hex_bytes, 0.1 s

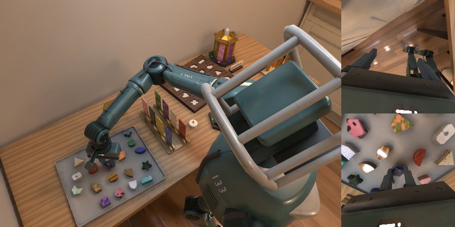R -237 886 456, -1 100 0, -100 0 8, 29. L -110 690 -55, 0 100 0, 10 0 99, 110. Base. Camera 922, 0 78 62, 100 0 0

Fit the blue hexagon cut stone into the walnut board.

7D67D96F880080080EFF0800800800800800800000800800800
